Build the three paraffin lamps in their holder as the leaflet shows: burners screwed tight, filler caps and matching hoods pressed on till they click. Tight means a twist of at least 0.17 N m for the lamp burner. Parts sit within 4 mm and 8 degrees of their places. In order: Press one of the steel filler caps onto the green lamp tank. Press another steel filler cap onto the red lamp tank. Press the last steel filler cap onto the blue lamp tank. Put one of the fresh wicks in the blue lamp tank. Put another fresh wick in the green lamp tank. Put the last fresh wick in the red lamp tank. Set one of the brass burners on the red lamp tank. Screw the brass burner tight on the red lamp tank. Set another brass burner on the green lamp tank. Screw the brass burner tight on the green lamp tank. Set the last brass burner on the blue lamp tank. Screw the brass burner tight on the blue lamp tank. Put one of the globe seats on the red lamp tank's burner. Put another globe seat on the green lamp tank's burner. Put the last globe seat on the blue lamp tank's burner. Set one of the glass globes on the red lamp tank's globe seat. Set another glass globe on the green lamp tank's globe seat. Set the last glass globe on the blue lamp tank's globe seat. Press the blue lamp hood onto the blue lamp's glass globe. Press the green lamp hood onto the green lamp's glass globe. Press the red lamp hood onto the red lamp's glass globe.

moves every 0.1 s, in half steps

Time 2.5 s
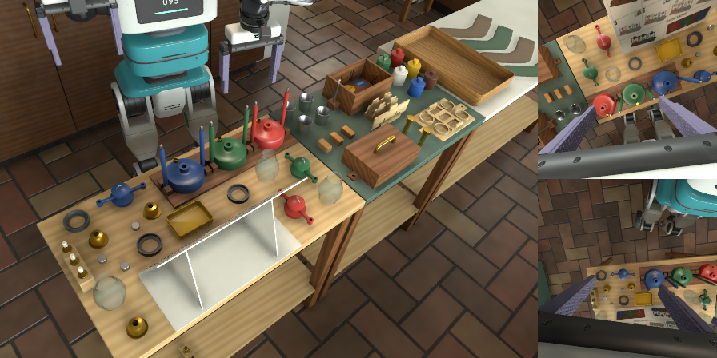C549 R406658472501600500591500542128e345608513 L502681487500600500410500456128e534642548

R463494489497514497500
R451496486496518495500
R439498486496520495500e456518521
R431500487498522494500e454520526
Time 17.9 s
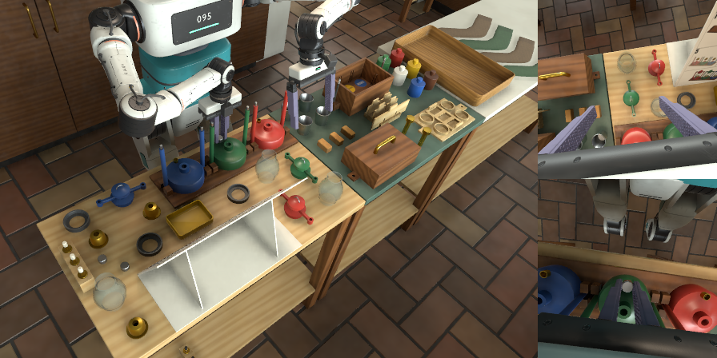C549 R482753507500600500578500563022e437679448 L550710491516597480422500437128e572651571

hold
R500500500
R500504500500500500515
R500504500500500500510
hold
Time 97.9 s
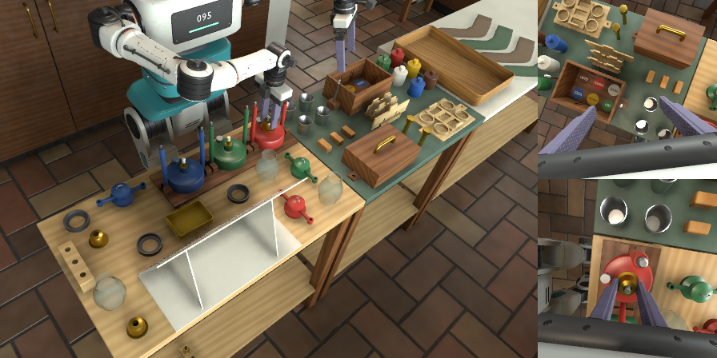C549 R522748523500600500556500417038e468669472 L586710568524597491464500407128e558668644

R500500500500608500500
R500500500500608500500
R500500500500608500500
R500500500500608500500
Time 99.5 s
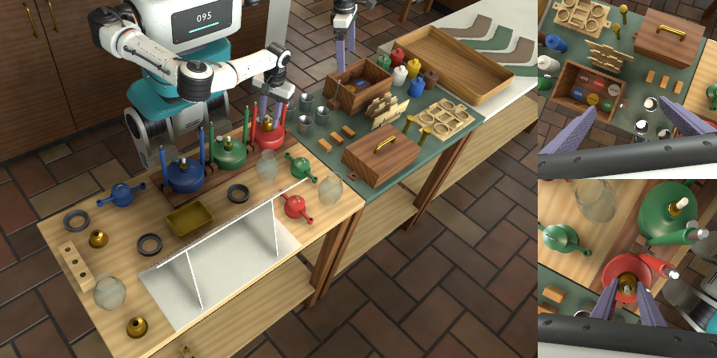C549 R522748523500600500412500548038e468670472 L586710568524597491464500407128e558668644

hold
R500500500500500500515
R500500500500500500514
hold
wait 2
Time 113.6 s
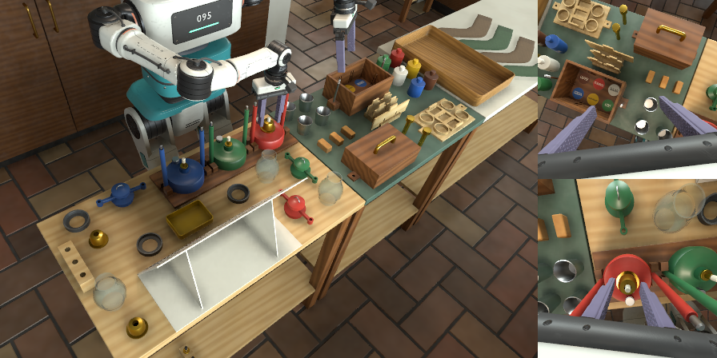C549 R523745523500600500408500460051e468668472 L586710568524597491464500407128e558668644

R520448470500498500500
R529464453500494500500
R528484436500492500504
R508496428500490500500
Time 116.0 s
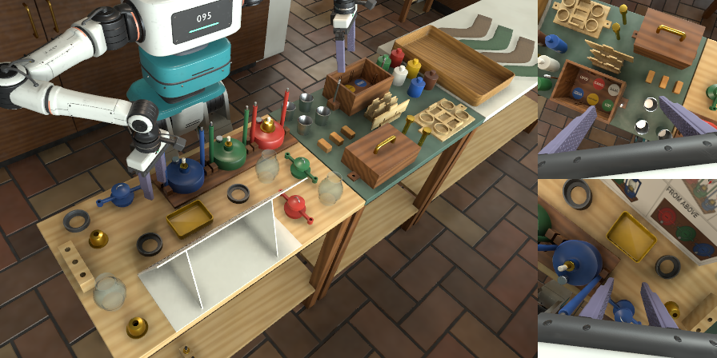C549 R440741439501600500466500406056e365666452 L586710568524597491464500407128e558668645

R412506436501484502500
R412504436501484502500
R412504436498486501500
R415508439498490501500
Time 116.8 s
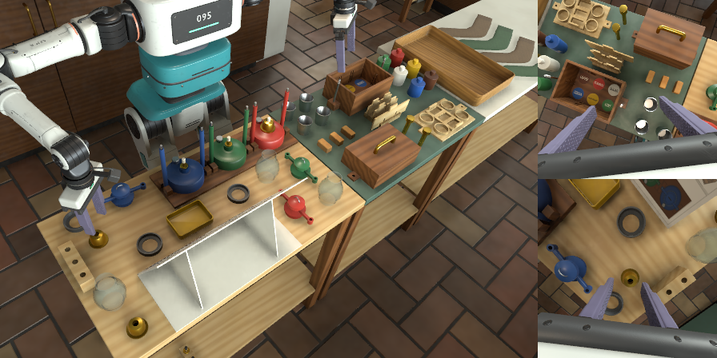C549 R406749415501600500481500402056e350668464 L586710568524597491464500407128e558668645

R494538494
R499520498
hold
R500500500500500500500
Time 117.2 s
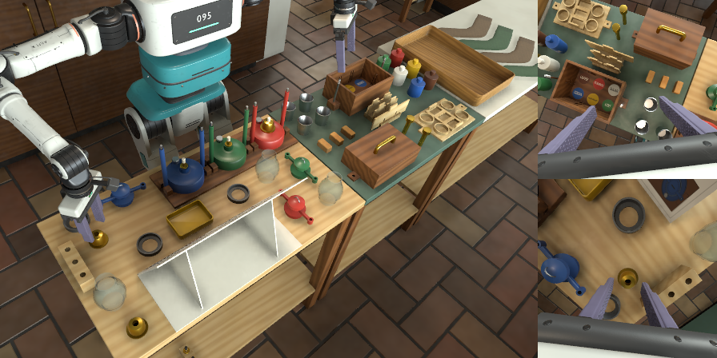C549 R405754414500600500481500402056e351668463 L586710568524597491464500407128e558668644

hold
hold
R499506498
R499516498
R500530500
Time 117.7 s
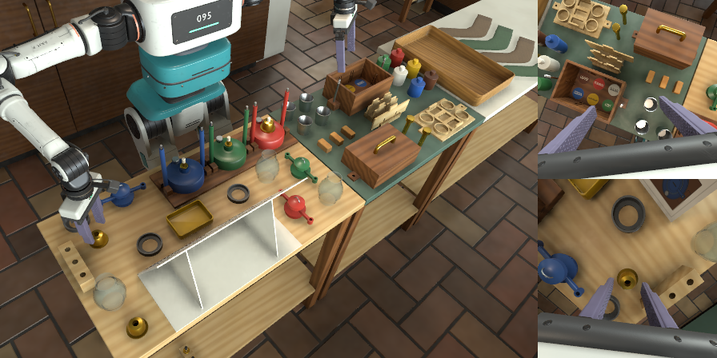C549 R405757414500600500481500402056e351669463 L586710568524597491464500407128e558668644

R500538500
R500532500
R500522500
hold
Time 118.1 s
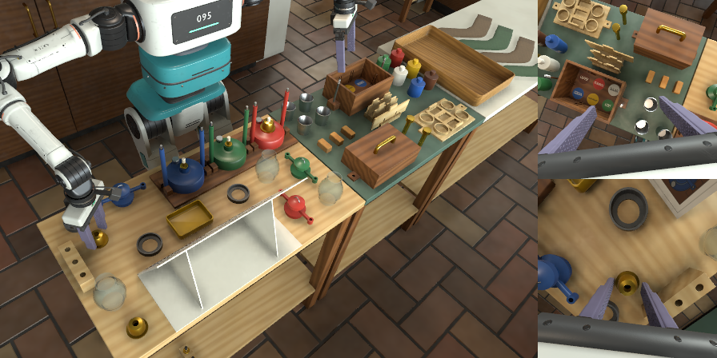C549 R405763414500600500481500402056e353670461 L586710568524597491464500407128e558668644

R500502500
R500500500500500500478
hold
hold
hold
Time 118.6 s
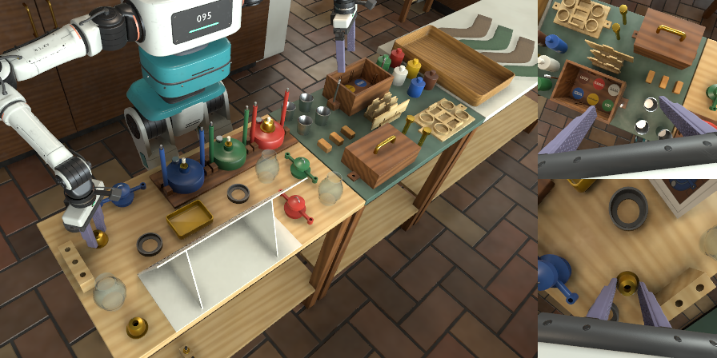C549 R405763414500600500481500402039e353670461 L586710568524597491464500407128e558668644

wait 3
R500500500500500500494
hold
hold
R500484500
R503468503500498500500
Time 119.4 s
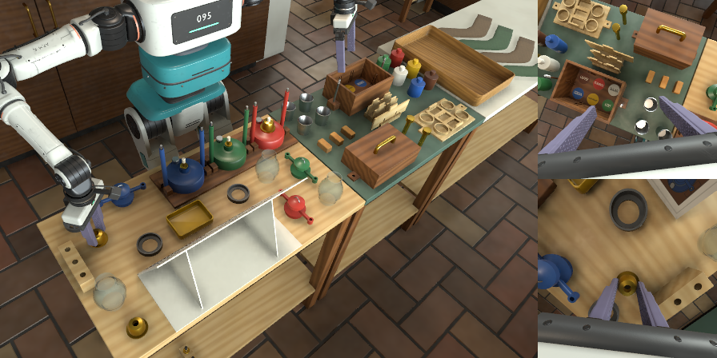C549 R405761414500600500481500402039e353669461 L586710568524597491464500407128e558668644

R516450510500494500500
R530440520500488500500
R552448536501478502500
R569464549501466502500
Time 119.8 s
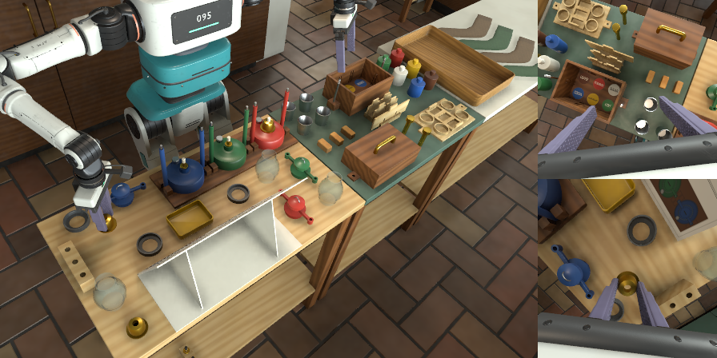C549 R414750420500600499494499400039e352668462 L586710568524597491464500407128e558668644

R580474558502456499500e525494475
R585480561502448499500e534492468
R587482560500442500500e543494463
R587482560500438500500e550496460
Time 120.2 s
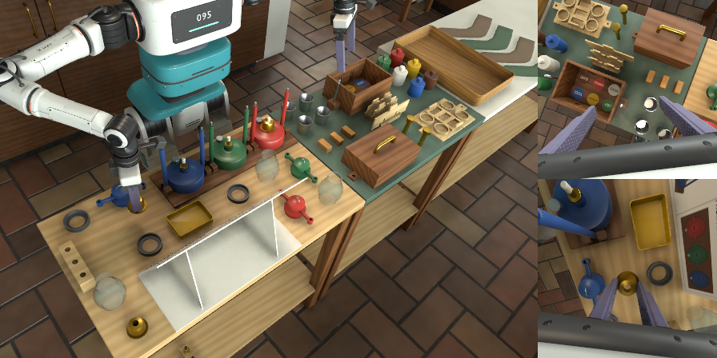C549 R433745433500600499535499406039e360667455 L586710568524597491464500407128e558668645

R585482561502436499500e558494460
R585482561502432499500e564490464
R587482560502430499500e572490462
R588482562502428499500e583492464
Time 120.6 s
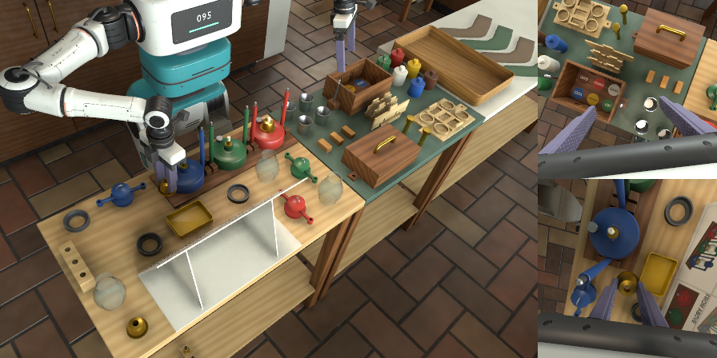C549 R452741447499600500578500437039e375665447 L586710568524597491464500407128e558668645

R588482562502428499500e584490468
R585482561500428500500e592490474
R585482561499428498500e595486482
R587480560501430497500
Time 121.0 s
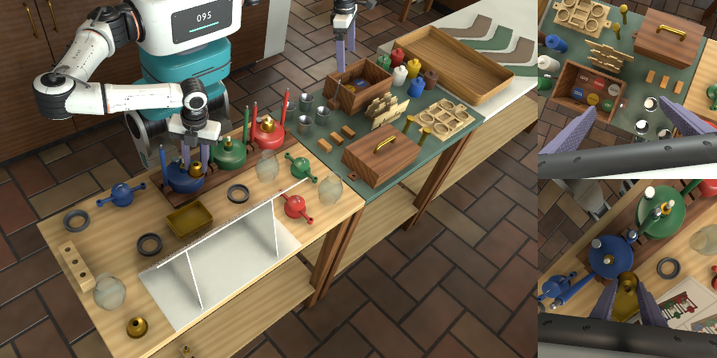C549 R471737461500600499599500489039e396663441 L586710568524597491464500407128e558668645

R587480560502434499500
R585482561500436500500
R584482563500440500500
R580482564501444497500
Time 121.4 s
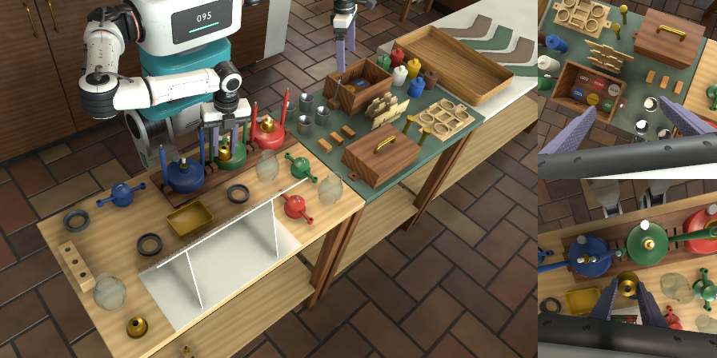C549 R490733475499600500593501537039e420661442 L586710568524597491464500407128e558668644

R562482568501454497500
R538484572499462498500
R505486572499470498500
R477488571502478499500e518484509
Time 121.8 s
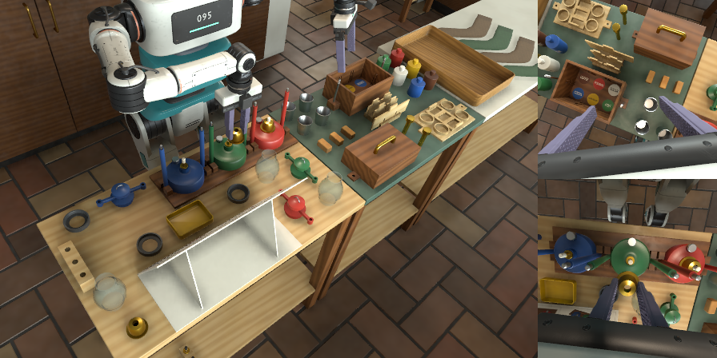C549 R495729491500600499580500561039e434659446 L586710568524597491464500407128e558668644

R469500554502488499500e505492503
R474516536
R485528520
R496530506
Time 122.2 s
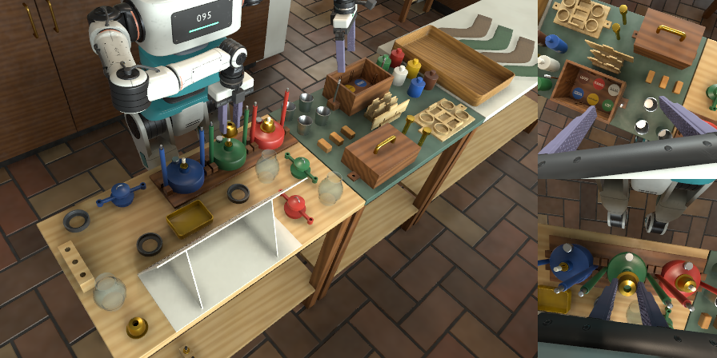C549 R490733498500600500577500563039e435660446 L586710568524597491464500407128e558668645

R498518501
hold
R500500500
hold
R500502500
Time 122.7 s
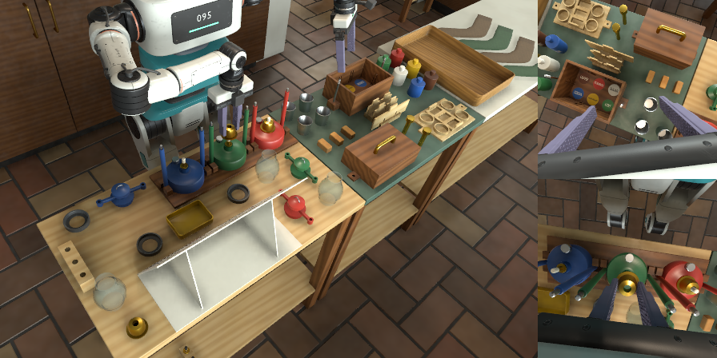C549 R490735498500600500578500563039e435661446 L586710568524597491464500407128e558668645

R499512498
R499524498
R499538498
R499546498
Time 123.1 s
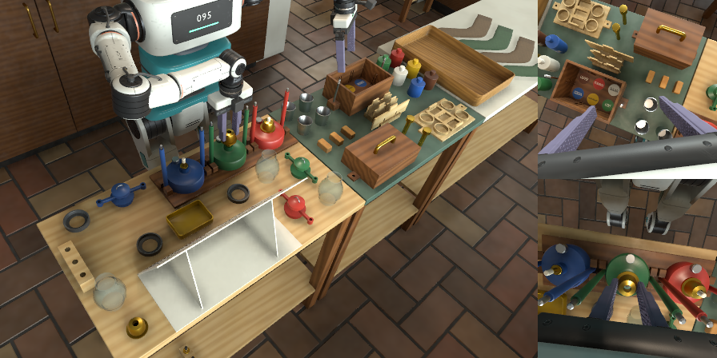C549 R490741497500600500578500563039e436664446 L586710568524597491464500407128e558668645

R500536500
R500524500
R500518500
R500518500
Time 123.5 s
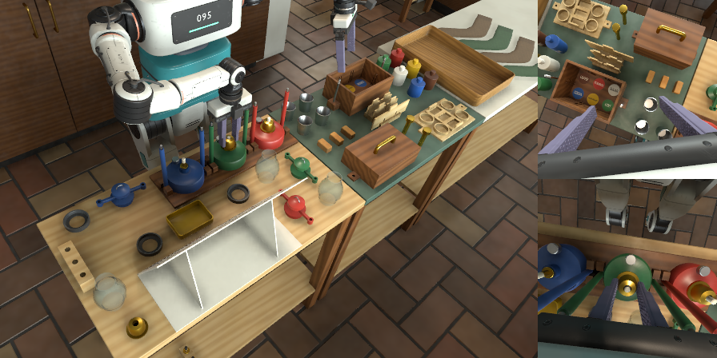C549 R490747497500600500578500563039e436668446 L586710568524597491464500407128e558668645

R500512500
hold
hold
R500504500500548500500
R500504500500596500500
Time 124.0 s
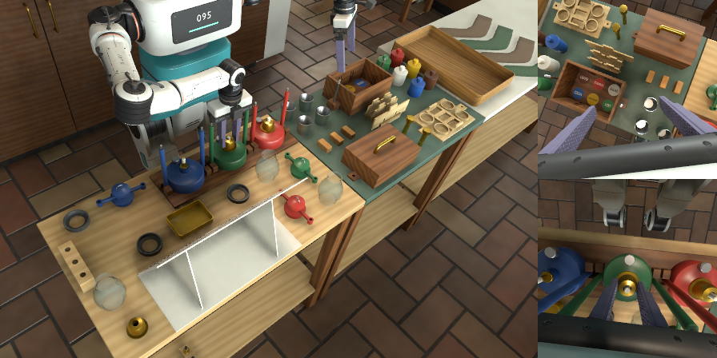C549 R490747497500600500586500551039e436669446 L586710568524597491464500407128e558668645

R500504500500612500500e500506500
R500504500500614500500
R500504500500614500500
R500504500502614499500
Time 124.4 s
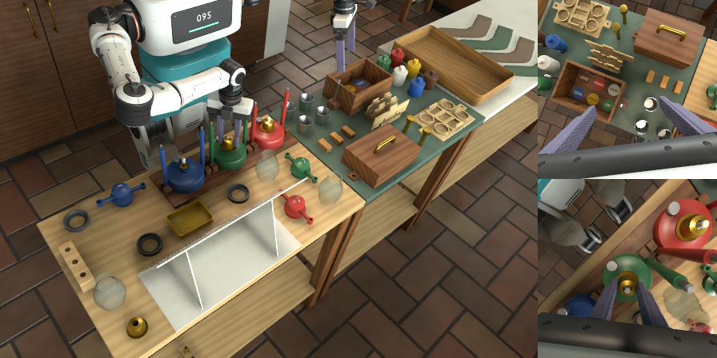C549 R490747497500600499595500469039e436670446 L586710568524597491464500407128e558668645

R500504500502614499500
R500504500500614500500e500506500
R500504500500614500500
R500504500500614500500
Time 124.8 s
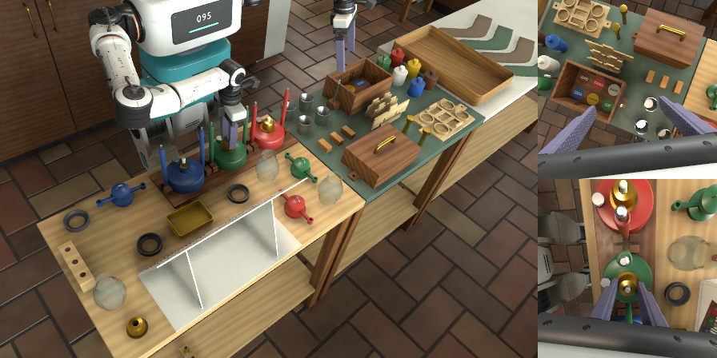C549 R490747497500600500538500407039e435672446 L586710568524597491464500407128e558668644

R500504500500614500500
R500504500500614500500
R502502499500614500500
R502502499500614500500
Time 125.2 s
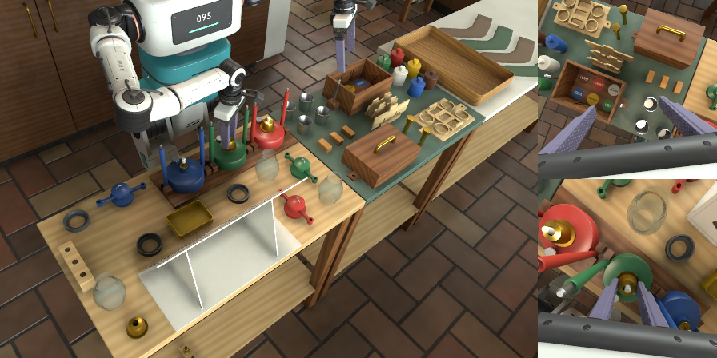C549 R490748498500600500454500411039e435675446 L586710568524597491464500407128e558668644

R502502499500614500500e501508502
R500502500500614500500
R500502500500614500500
R500502500500614500500
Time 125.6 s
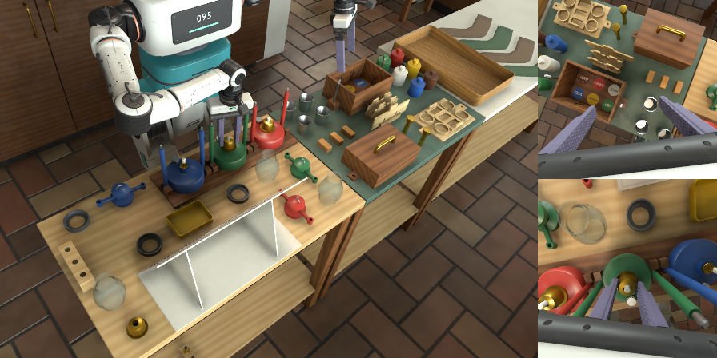C549 R490748498500600500402500478039e435677447 L586710568524597491464500407128e558668644

R500502500500612500500
R500502500500604500500
R500502500500566500500
hold
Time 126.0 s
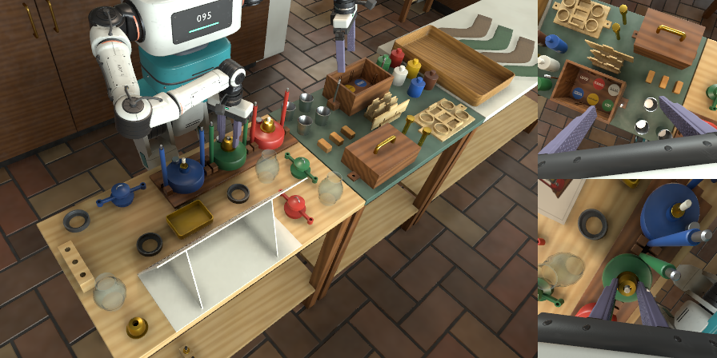C549 R490748498500600500412500547039e434680447 L586710568524597491464500407128e558668644

hold
R500502500500500500500
R500502500500500500514
R500502500500500500512
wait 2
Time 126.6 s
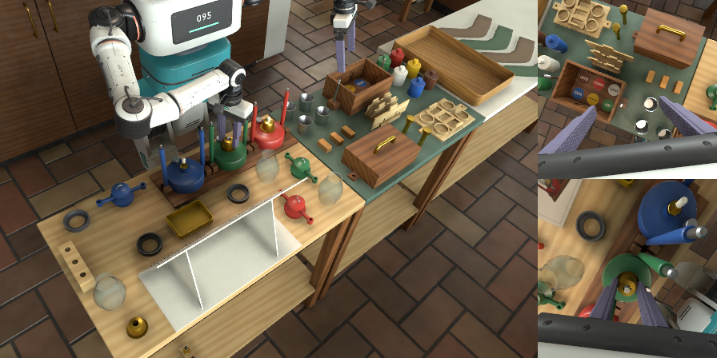C549 R490748498500600500412500548045e434680447 L586710568524597491464500407128e558668645

hold
hold
R500500500500492500500
R499498498500450500500
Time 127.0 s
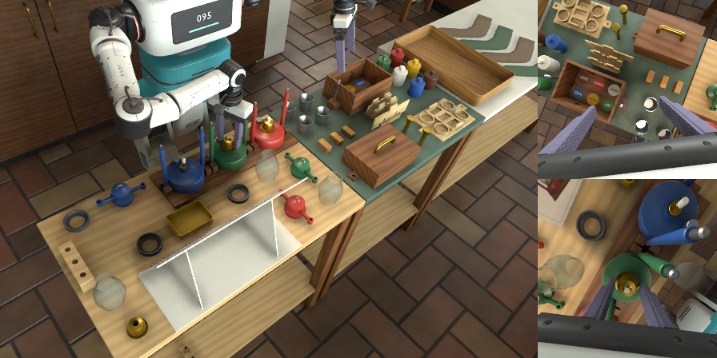C549 R490748498500600500411500546051e434680447 L586710568524597491464500407128e558668644

R499496498500406500500e501482497
R500498500500388500500
R500500500500386500500
R500500500500384500500
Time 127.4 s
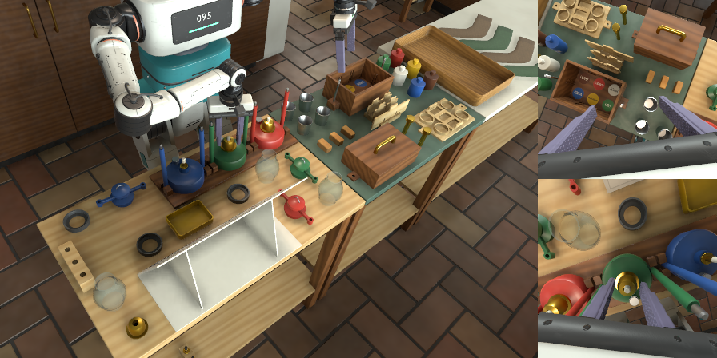C549 R490748497500600500405500470051e435677447 L586710568524597491464500407128e558668644

R500498500500384500500
R500500500500384500500e501480497
R500500500500384500500
R500500500502386499500
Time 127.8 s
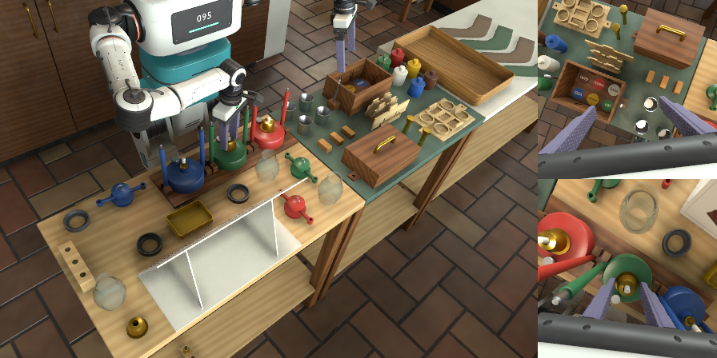C549 R490747497500600500464499407051e436674446 L586710568524597491464500407128e558668644

R498500501502386499500
R500500500500384500500
R500500500500384500500
R500500500500384500500
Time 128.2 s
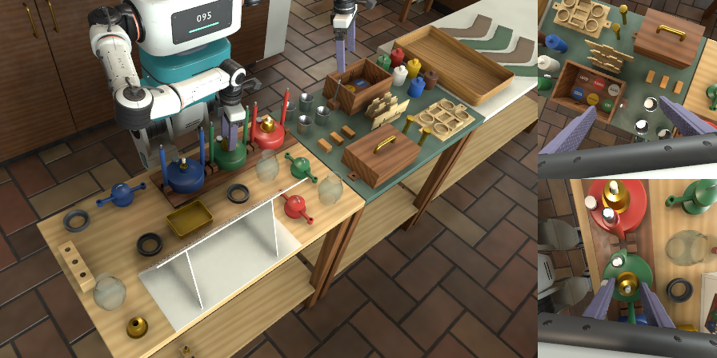C549 R490748497500600500550500413051e436672446 L586710568524597491464500407128e558668644

R500500500500384500500
R500500500500386500500
R502500499500386500500e502484499
R500500500500384500500
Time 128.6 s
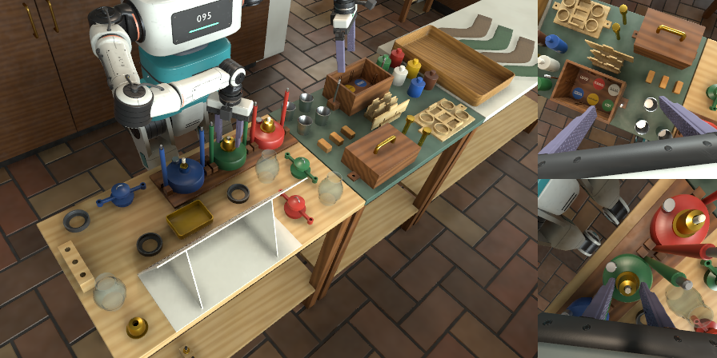C549 R490748497500600500599500483051e436670446 L586710568524597491464500407128e558668644

R500500500500384500500
R500500500500386500500
R500500500500386500500
R500500500500384500500
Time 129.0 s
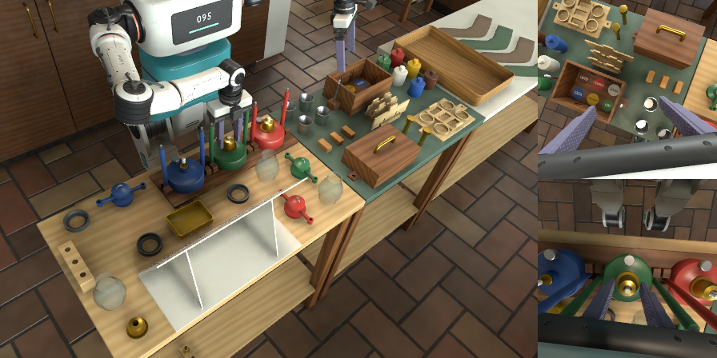C549 R490748497500600500575500566051e436668446 L586710568524597491464500407128e558669644

R500500500500384500500
R500500500500384500500
R500500500500384500500e503488501
R500500500498386501500
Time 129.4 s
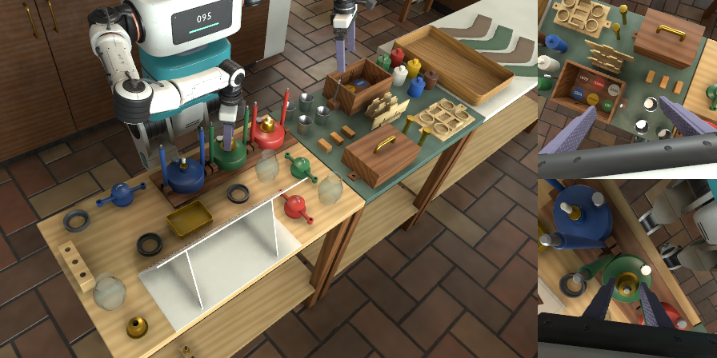C549 R490748497500600500496500600051e436667446 L586710568524597491464500407128e558668644

R500500500498394501483
R500500500500434500500
R500500500500478500500
R500500500
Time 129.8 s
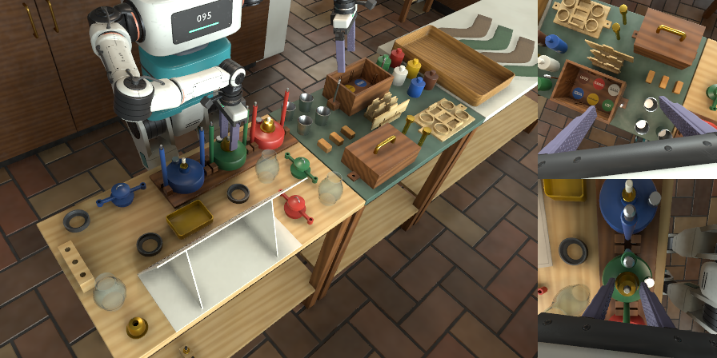C549 R490748497500600500447500585051e436666447 L586710568524597491464500407128e558668644

R500500500500500500500
hold
R500500500500508500500
R500500500500546500495
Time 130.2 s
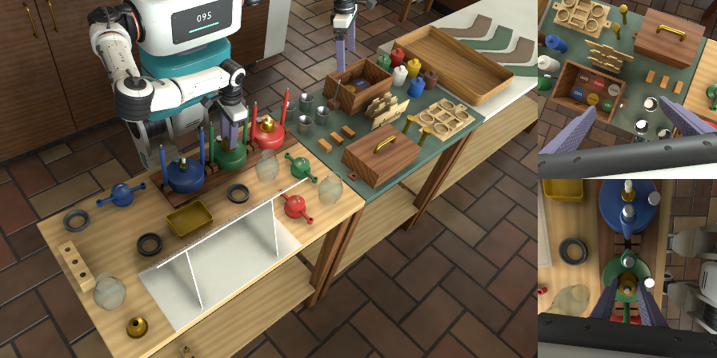C549 R490748498500600500449500586038e436666447 L586710568524597491464500407128e558668644

R500500500500586500500
R500500500500604500500
R500500500500608500500
R500500500500608500500e502500499
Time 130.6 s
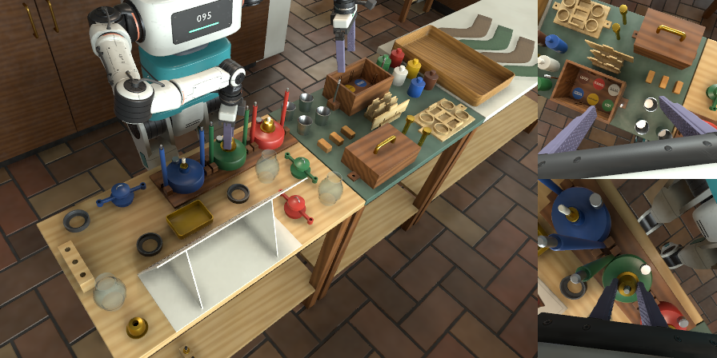C549 R490748498500600500520500598038e436668446 L586710568524597491464500407128e558668644

R500500500500608500500
R500500500500608500500
R500500500500608500500
R500500500500608500500
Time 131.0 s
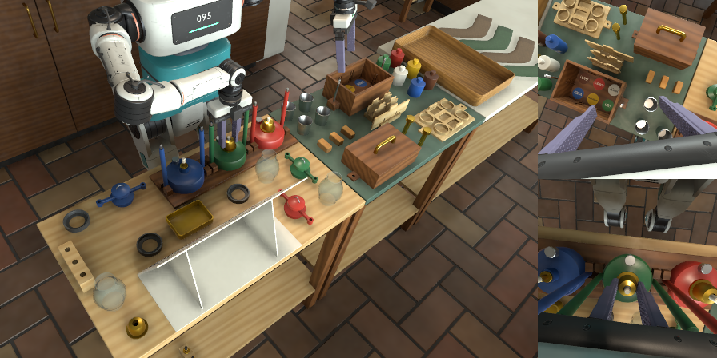C549 R490748498500600500586500551038e436668446 L586710568524597491464500407128e558668644

R499500498500608500500
R500500500500606500500
R500500500500606500500
R500500500500608500500e500502500
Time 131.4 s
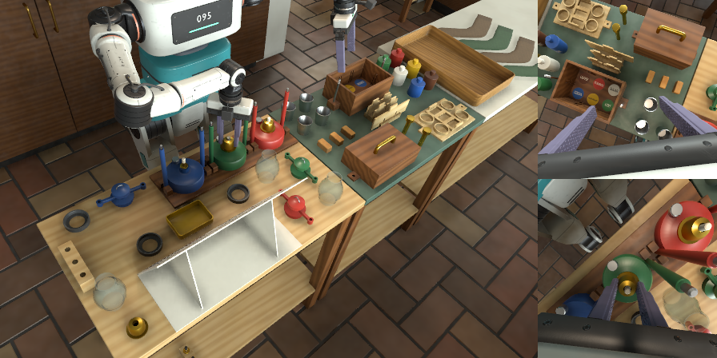C549 R490748497500600500596500472038e436671446 L586710568524597491464500407128e558668644

R500500500500608500500
R500500500500608500500
R500500500500608500500
R500500500500608500500
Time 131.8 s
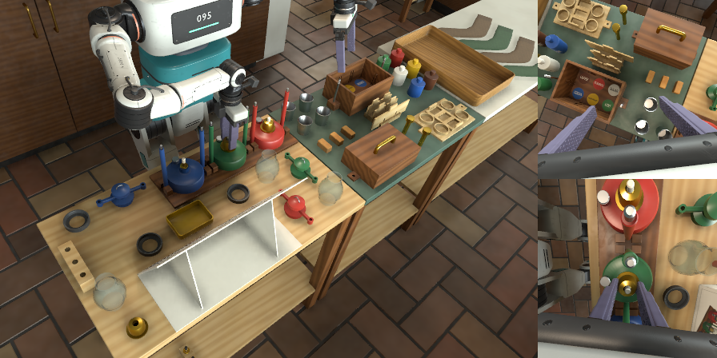C549 R490748497500600500544500410038e436672446 L586710568524597491464500407128e558668644

R500500500500608500500
R500500500500608500500
R500500500500608500500
R500500500500608500500e497502499
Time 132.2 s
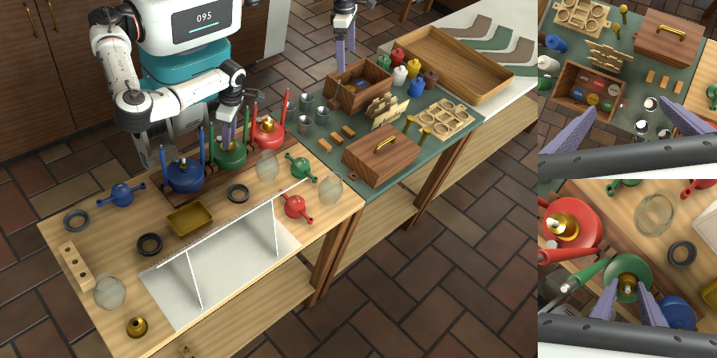C549 R490748497500600500463500407038e435675446 L586710568524597491464500407128e558668644

R500500500500606500500
R500500500500606500500
R500500500500608500500
R500500500500608500500
